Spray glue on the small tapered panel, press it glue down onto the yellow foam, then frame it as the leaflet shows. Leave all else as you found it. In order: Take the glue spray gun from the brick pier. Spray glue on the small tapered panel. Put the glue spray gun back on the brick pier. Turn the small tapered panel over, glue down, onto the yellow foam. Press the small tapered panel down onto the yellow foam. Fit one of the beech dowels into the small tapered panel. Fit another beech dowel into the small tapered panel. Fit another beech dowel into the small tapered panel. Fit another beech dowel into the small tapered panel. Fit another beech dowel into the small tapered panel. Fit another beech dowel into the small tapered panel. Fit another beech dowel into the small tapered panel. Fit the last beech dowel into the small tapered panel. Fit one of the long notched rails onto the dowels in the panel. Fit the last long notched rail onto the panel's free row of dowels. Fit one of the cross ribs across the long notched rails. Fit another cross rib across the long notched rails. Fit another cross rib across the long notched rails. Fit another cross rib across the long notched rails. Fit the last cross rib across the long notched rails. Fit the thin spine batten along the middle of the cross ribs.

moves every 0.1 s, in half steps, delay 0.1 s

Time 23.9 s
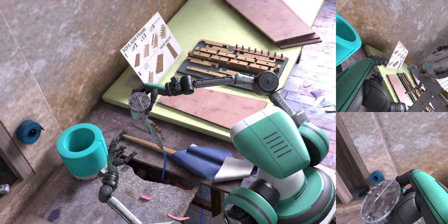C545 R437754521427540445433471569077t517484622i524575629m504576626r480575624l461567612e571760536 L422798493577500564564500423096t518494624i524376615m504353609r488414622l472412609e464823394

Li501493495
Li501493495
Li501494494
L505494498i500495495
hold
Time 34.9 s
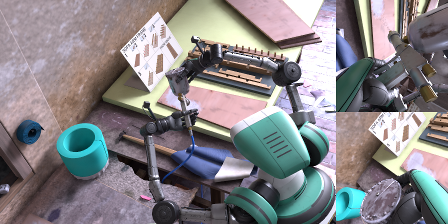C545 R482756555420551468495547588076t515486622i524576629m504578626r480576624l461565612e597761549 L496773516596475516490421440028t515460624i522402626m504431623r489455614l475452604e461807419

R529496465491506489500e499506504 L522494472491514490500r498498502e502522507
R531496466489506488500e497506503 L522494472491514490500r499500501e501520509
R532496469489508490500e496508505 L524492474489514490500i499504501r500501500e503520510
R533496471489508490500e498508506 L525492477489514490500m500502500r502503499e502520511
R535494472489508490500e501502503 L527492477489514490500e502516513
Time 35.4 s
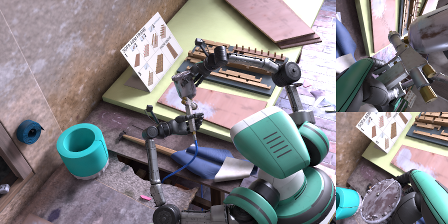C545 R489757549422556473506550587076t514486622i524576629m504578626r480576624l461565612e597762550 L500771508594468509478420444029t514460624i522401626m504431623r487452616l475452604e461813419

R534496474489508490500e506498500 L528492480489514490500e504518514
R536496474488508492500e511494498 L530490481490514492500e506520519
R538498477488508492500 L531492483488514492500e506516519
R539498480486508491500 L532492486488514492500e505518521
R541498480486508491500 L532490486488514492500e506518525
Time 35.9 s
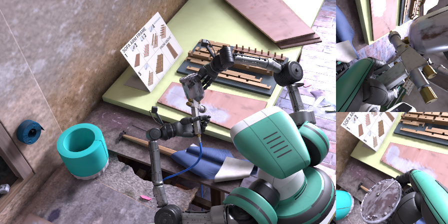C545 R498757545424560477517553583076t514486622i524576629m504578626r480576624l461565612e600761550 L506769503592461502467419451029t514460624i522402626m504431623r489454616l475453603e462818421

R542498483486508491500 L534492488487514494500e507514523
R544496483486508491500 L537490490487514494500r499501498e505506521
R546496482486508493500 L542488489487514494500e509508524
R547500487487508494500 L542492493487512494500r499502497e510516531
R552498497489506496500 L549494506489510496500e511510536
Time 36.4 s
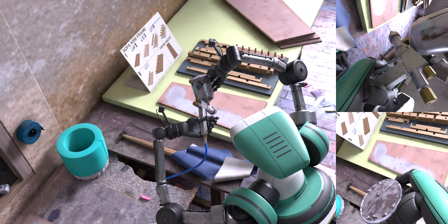C545 R509758543426564479527557578076t514486622i524576629m504578626r480576624l461565612e605761550 L514767500590456497458419459029t513460624i522402626m504431623r488454614l476453603e464822426

R556498511 L555498517492508497500r501502498
R556494521496500501500 L564500530497506501500r501502500
R555494532497498501500 L569504539499502504500
R555494536499496502500l506490499 L569504545501500504500
R555496538499494504500l506489499 L571506546501500503500
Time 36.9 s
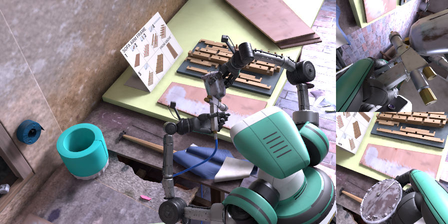C545 R523758549426564481528556578076t513486622i524576629m504578626r480576624l462565612e617766553 L526768506590456495458419459028t514460624i522402626m504431623r488455614l476454603e467823434

R555494538501494504500l507488498 L570506547501498504500
R555494538501496504500 L570508547501498504500
R557494539501496504500l509488498 L571506546502498505500
R552494539501496504500 L569506545502498505500
R529494531500494506500 L551506537500498506500
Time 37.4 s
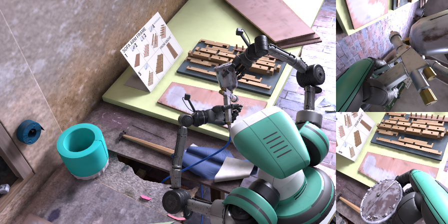C545 R537758560424562481522552583076t512486622i525576629m504578626r480576624l460561612e629775555 L542770519592460496463420452028t514459623i522402626m504431623r488455614l477454602e471822444

R502494520500492506500 L523504527500496506500
R473494510500492506500 L497504516500494506500
R461494503498492506500 L484504509500492506500
R457496502497492508500 L480504508500492506500e491486490
R457494502499492508500 L480504510499494508500
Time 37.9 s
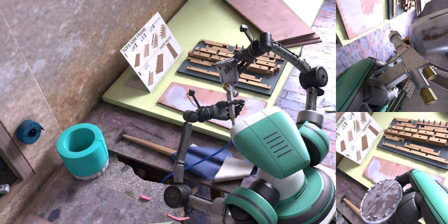C545 R535757566422559478513549586076t512486622i525576629m504578626r480576624l460560612e628777556 L542772525594465501472421446028t515459623i522402626m504431623r488455614l477454602e471820444

R458494505499492508500 L478504514499494508500
R462494506497492508500 L478504514500494506500
R474496502496496505500 L489504509
hold
hold
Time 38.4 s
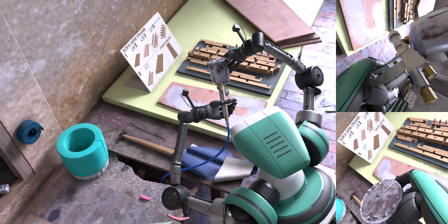C545 R526757568421556474504547588076t512486622i525576629m504578626r480576624l460560612e625777557 L536773528595470506479422442028t515459623i522402626m504431623r489455614l477454602e469819443

hold
R485494499496498505500 L496502507496500505500
R468494506497494508500 L484504516497496508500
R460496512499494508500 L478506522499494508500
R462496512499494508500 L478508522499494508500
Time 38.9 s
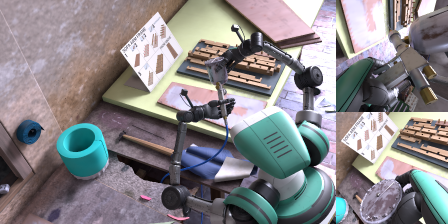C545 R523757570420553472499546589076t512486622i525576629m504578626r480576624l460560612e623778558 L534774530596473510484421440028t515459623i522402626m504431623r489455614l477454602e469817442

R464496513497492509500 L480506523499494510500
R464496513497492509500 L481504523499494510500
R465496515497492509500 L483506526497494509500
R464496517497492509500 L481506530497492508500
R464496519497492509500 L481504530497492509500
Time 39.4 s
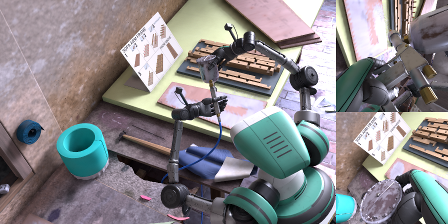C545 R514757575419548466488544589076t512486622i525576629m504578626r480575624l460560612e618779559 L527776537597480517495422438028t516459623i522402626m504431623r489455614l477454603e469814443

R466496520497494509500e482502502 L481504531497494509500
R465496522497494509500e485504501 L482504534497494509500
R466496524495492509500e480506502 L483504537497492509500
R466498524495492509500e476506502 L483504537497492509500
R464498526495492509500e472506501 L483504538497492509500
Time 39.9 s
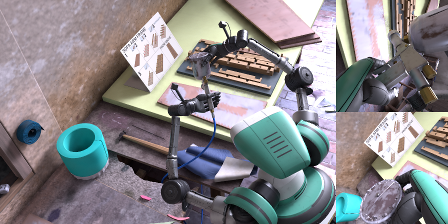C545 R506756583419541459477542588076t513486622i525576629m504577626r480575624l460560612e613780560 L521777546596488525507423437027t516459623i522402626m504431623r489455614l477454602e470810446

R463498527495492509500e470508500 L482504540495494509500
R464496530494492511500e466504501 L481502542495494509500
R466496531492494510500 L482502545497492509500
R466500531493494508500 L482504547494492511500
R463498534493492508500 L479504548494492511500r500498502
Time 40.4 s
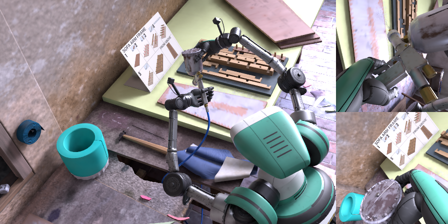C545 R497757593419534452467540585076t512486622i525576629m504577626r480575624l460560612e604781561 L514779557594496533518423439027t516459623i522402626m504431623r489455614l477454602e474804452

R461498529493492508500 L479502543495492509500r501497503
R455496495 L471500511r501497503
R453492458494502498500 L464496471496502499500e486496480
R455488423496508492500 L463492434498508493500r501501499e470512458
R464486407498512489500 L469490419499512489500r500504496e468522451
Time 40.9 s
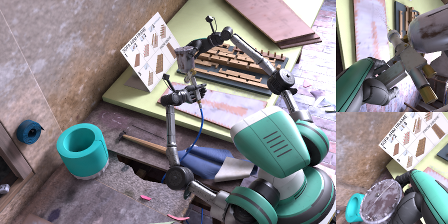C545 R487757595420531448462540583076t513486622i525576629m504577626r480575624l460560612e594780559 L505779559593499538523423441027t516458623i521401626m504431623r489452617l477454602e472803450

R489490416498512489500 L492494425499514489500
R513492432498512489500e531482496 L514494441498514489500
R525494445497512490500e535484497 L525494452497514490500
R526492448495512490500e529484495 L526494454497514490500
R525492447495512490500e523486495 L524494453497514490500
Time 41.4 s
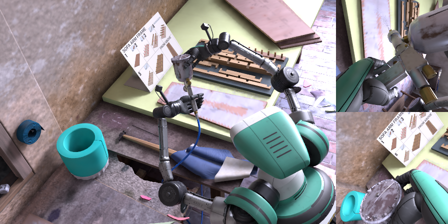C545 R488756579419539457474541587076t513486622i525576629m504577626r480575624l460560612e601776558 L504777542595490530511422438027t516458623i521401626m504431623r489455613l477454602e467809440

R524494449495510490500e521486495 L524496455497514490500
R524494453495510490500 L524494460495514490500
R526492456495512490500 L526494462495514490500
R528494457493512489500 L526494462495514490500
R527494459493512489500 L528492463495514490500
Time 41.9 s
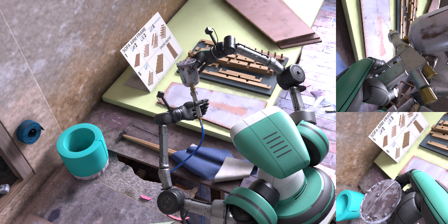C545 R494756569419546464485543589076t513486622i525576629m504577626r480575624l460560612e606773557 L509776531596481521498422438027t516459623i522401626m504431623r489455613l477454602e465814435

R528494463493512489500 L526492467493514489500
R529496465492510491500 L526492469492514491500
R531496466491510490500 L529494470492514491500r499499502
R530496468491512490500 L531492472492514491500
R532496469491512490500 L531492472492514491500r498499503
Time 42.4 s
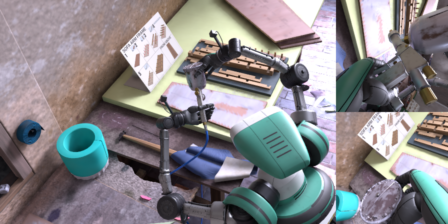C545 R502756562420552470497546589076t512486622i525576629m504577626r480575624l460560612e609771556 L514774523596474513486421440027t515459623i522402626m504431623r489454615l477454602e465818433

R531496471491510490500 L528492474492512491500r499501501
R533496473491510490500 L531494477491512490500r500502500
R534496476490512492500 L530492481491514490500r501504497
R535496478490512492500e506502500 L532492481491514490500
R537496479490510492500 L534492482490514492500
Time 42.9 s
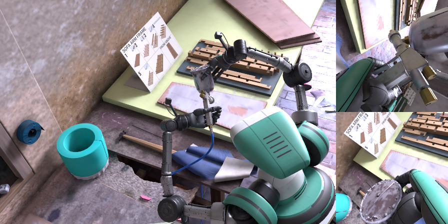C545 R511757557422557475508549587076t512486622i525576629m504577626r480575624l460560612e612770556 L520772516594467505475420445027t515459623i522402626m504431623r488454616l477455602e466820432

R536498481488510492500 L536492483490514492500
R536496481488510492500 L534490486490512492500
R524496487 L524494491
R508496490492504497500 L514498496494506498500
hold
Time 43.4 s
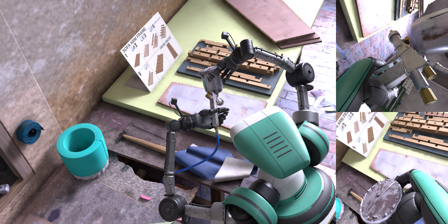C545 R518757554424561478517552584076t513486622i525576629m504577626r480575624l460560612e614770555 L525770513592462501467420450027t515459623i522402626m504431623r488455615l477455602e466822433

hold
Li500500501m500495500r501500500
Li502482494m500488501
Li502485494m500482503r501500499
Li503493497m500482503r501501499
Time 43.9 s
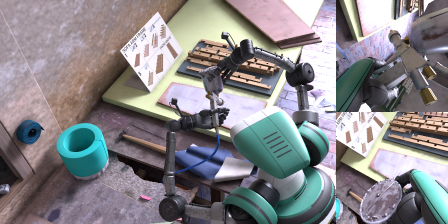C545 R518757554424561478517552584076t512486622i525576629m504577626r480575624l460560612e614769555 L525770513592462500467420450038t515459623i523389622m504423624r489454615l477455602e466822433

Li504493496m500482501r501502498
Li505493496m500481499
Li504493495m501481497r500503499
Li501493495m501481496r500503500
Li498493494m500482494r499503501
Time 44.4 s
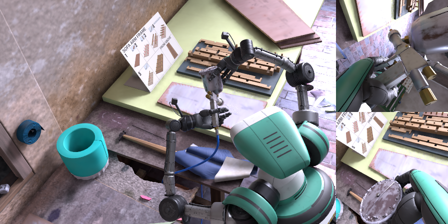C545 R518757554424561478517552584076t512486622i525576629m504578626r480575624l460559612e614770555 L525770513592462500467420450059t515457623i529377615m505389623r489454614l478455602e466822434

Li495490492m499482493r499502501
Li493488490m497482491
hold
hold
hold
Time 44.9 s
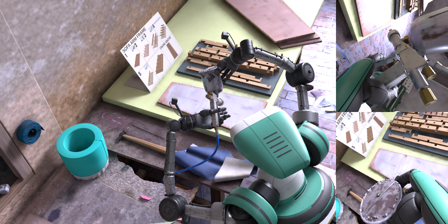C545 R518757554424561478517552584076t512486622i525576629m504578626r480575624l460559612e614770555 L525770513592462500467420450081t515457623i522361602m503361611r488454616l477456602e466822434

R469492485502492505500 L486508497502494505500i509500499m501491493r501500497e492494480
R436490476511482512500 L464518494511484510500i513501499m502489491e488500460
R419488470516478514500 L450524491516478514500i513501499m503489490r501500497
R419488470516478514500 L448526493516478514500i508501500m502493493r501502497
R423488471516478514500 L448524497516480514500i497500501m501497499r501503499
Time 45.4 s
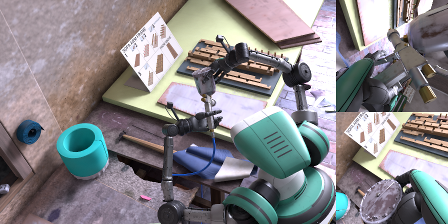C545 R506756551423558475503542591076t512486622i525576629m504577626r480575624l460559612e607769555 L518774512595468508480425437085t516455622i535361601m505349601r489453613l478456602e464823424

R426488470516478514500e463498496 L450524498516480514500i492499501m499500502r501505500
R426488468516476514500e466498495 L448524497516478514500
R425488466516476514500e466500495 L446524496516478514500i493500501m497502503r499501501
R428488464518478515500 L444524498517478512500i491503503m497503504r499501501
R430488465518478515500 L446524498517478512500i490505505m497504505
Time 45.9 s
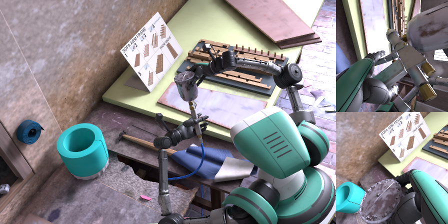C545 R486754545422554468478524595076t513486622i525576629m504577626r479575623l460558611e597769554 L503780512595478522504438422087t517455622i528358599m503347601r489454615l478456601e464828412

R430488463518478515500 L445524500517478512500i491505504m498504505r499503500
R432488464518476517500 L445524500517480512500i496505504m500504504r500504498
R433490462518476517500 L442524501517480512500i502504503m502502502r501506496
R435490463518476515500e463506490 L442524501517478512500
R437490461518476515500e462504487 L442522501517478512500
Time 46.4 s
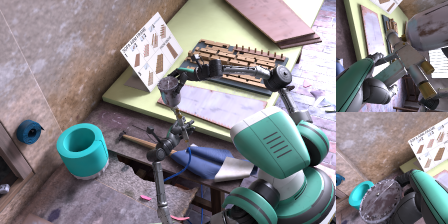C545 R468753537422550462458502591076t514486622i524576629m504577626r479574623l460558611e586770552 L488786512591483538527456415083t518454622i523364604m502349604r488454615l478457601e466833403

R438490460518476515500e460508486 L442522501517478512500
R440494460518476515500e454514486 L440522503517478512500
R440494460518476515500e455516484 L437522504517480512500
R442494461518476515500e458512481 L437520504519480513500
R444494460520476515500e458512479 L437518506519478511500
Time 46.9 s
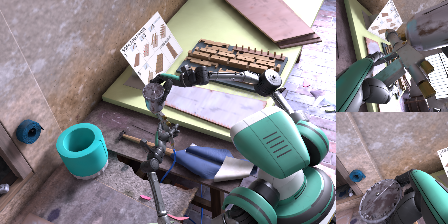C545 R451752528425549455441480578076t515486622i524576629m504577626r480574623l461557611e574773548 L471792513584486553549476416083t518454622i524364604m503349603r488455614l478457601e469838399

R445496458520476515500e455514476 L437518504519478511500
R450498462516478514500 L440516503518480510500
R469496474509486510500m501488496r503488497l509493499 L461510503511488506500
Rm501486496r503487497l510492498
R504492493499498502500r503486496l511491498 L504498501498500499500
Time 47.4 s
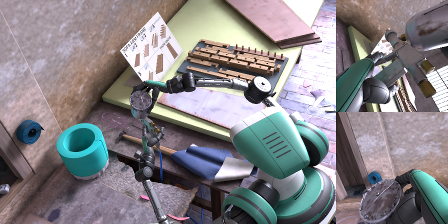C545 R439752521427548451432463563076t516485622i524576629m504576625r479573623l461556611e566776544 L457796515575485564564494423082t519453622i524364604m503349603r488455614l479457601e472844400

Rm500486496r503486496l512491498 L504498499498500499500
Rt499531505r503486496l512492498
hold
Li506498499m501498498r501498501
Li508499500m502497496r501497502
